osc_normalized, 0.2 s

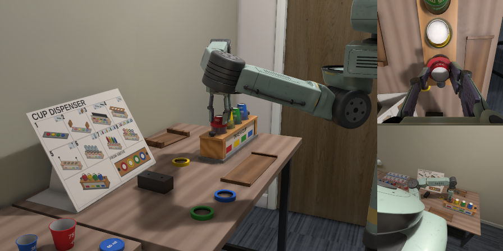R 650 -134 147, 1 -1 -100, -100 9 -1, 47. Base. Camera 125 1189 507, 42 -87 -26, -90 -44 -1

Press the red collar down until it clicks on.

[0.004, -0.002, -0.004, 0.000, 0.000, 0.000, 0.24, 0.000, 0.000, 0.000]
